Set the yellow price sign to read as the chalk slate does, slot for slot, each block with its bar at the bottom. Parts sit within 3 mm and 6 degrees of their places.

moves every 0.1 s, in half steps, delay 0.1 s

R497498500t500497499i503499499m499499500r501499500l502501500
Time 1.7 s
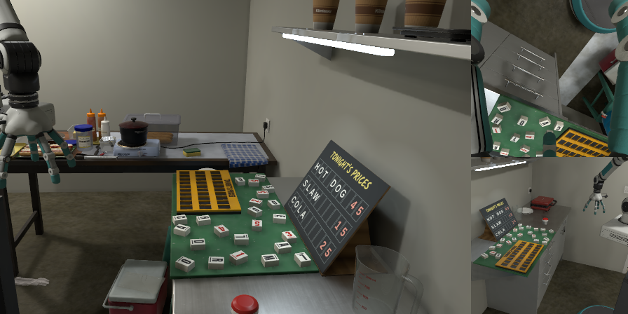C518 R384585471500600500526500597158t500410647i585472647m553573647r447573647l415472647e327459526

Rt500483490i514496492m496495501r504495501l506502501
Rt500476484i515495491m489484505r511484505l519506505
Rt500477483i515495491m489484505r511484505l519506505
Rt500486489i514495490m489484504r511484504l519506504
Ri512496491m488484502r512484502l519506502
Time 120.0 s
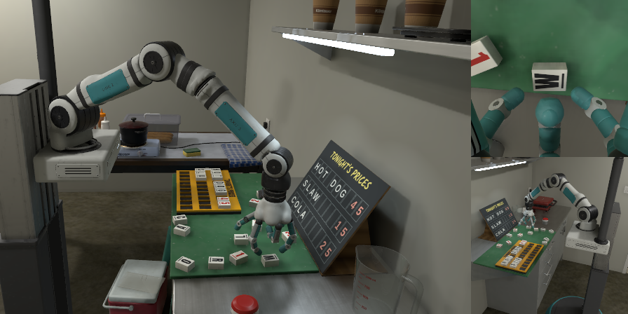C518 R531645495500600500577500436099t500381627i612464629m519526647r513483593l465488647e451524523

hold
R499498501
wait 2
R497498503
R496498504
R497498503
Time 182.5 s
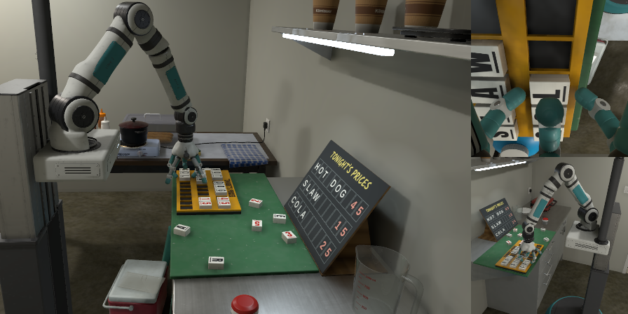C518 R456648629500600500429500571102t500381627i612464629m522530647r513483593l467489646e418499589

hold
hold
hold
R497478497m500501500
R498458496
R500464486
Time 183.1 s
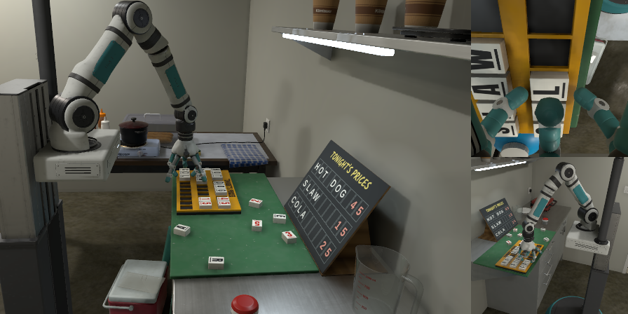C518 R456645629500600500429500571102t500381627i612464629m521529647r513483593l469490646e417498588

R499482472500504500500
R502494445500510500500
R506496418500512500500
R506498391500516500500
R506498374499520499500
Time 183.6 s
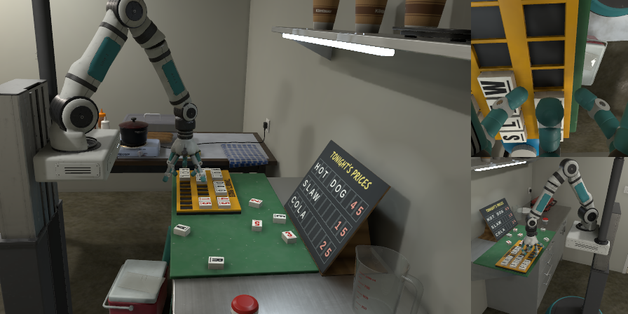C518 R457641614500600501435499576102t500381627i612464629m521530647r513483593l469490646e415494580

R505498365499522499500
R507498367499520499500
R507498367499520501500
R508498365499522501500
R508500365499522499500
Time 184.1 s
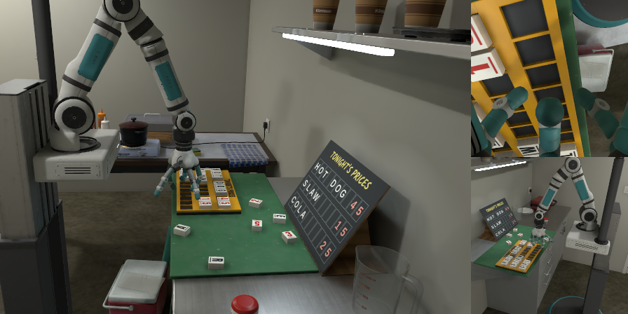C518 R460641578499600501451499587102t500381627i612464629m521530647r513483593l469490646e415489563

R507500364499520499500
R508498365497520500500
R507498367497522500500
R506502380497520500500
R506506396497516500500
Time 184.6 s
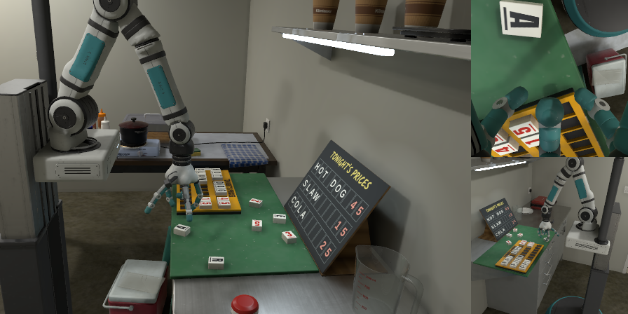C518 R463641542500600501470499595102t500381627i612464629m521530647r513483593l469490646e416488547

R506512426497512500500
R503518450497508500500
R502512474
hold
hold
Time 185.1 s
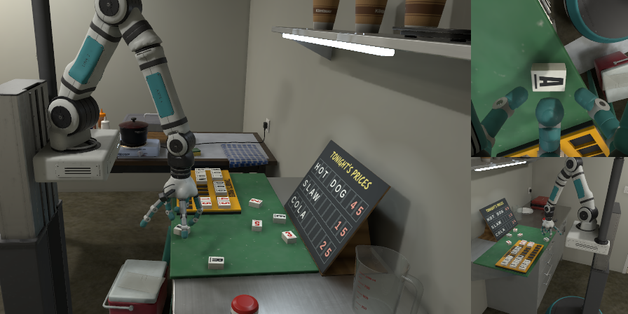C518 R464645527500600500477500597102t500381627i612464629m521530647r513483593l469490646e420491539

hold
hold
hold
R500500500
hold
hold
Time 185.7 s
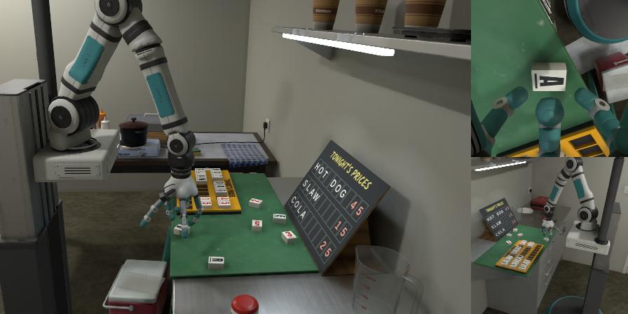C518 R464645528500600500477500597102t500381627i612464629m521530647r513483593l469490646e420491539

hold
R499514499
R500528497
R503530497
R501522499
R499510499
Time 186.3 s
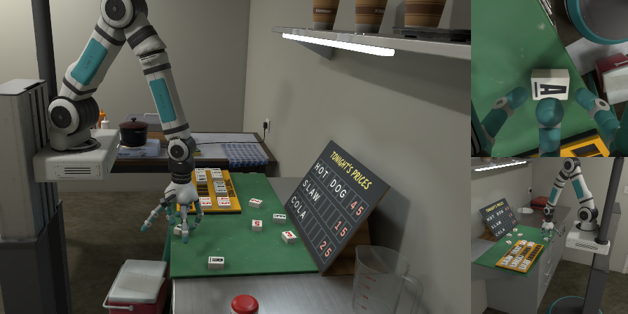C518 R465650527499600500477500597102t500381627i612464629m521530647r513483593l469490646e425494538

hold
hold
Rm494492500l506502500
hold
Rm495493500
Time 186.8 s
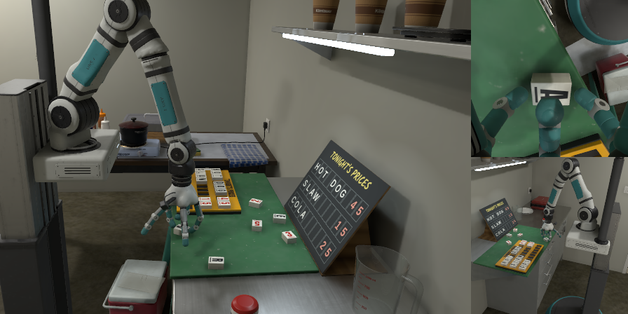C518 R465651527500600500477500597101t500381627i612464629m521529647r513483593l470490647e426495538

Rm497496499
Rm496494498l504502500
Rm494492497l505503499
Rm493490496l506504498
Rm491490496l508505497
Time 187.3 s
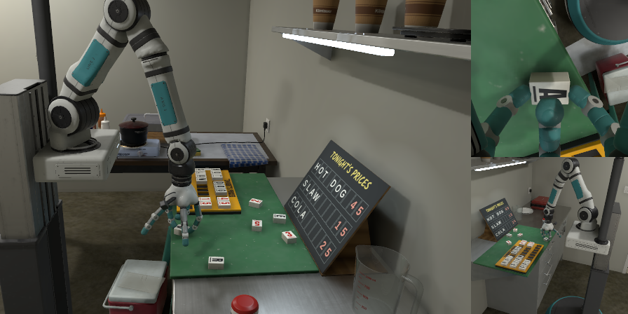C518 R465651527500600500477500597096t500381627i612464629m517523647r513483593l473491648e426495538

Rm490490495l509506496
Rm489491494l510507494
hold
hold
R499478499
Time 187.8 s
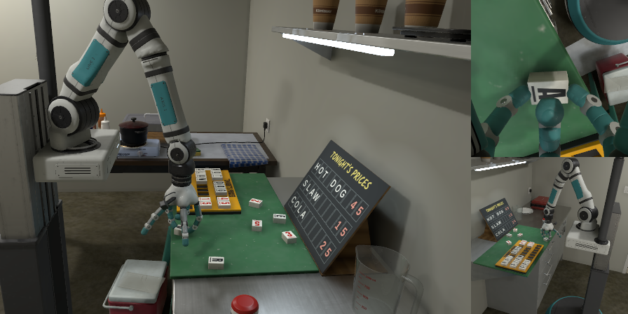C518 R465651527500600500477500597095t500381627i612464629m517520647r513483593l473491647e426495538

R499456501500502500500
R496448510500508500500
R495452517500514500500
R498470514
hold
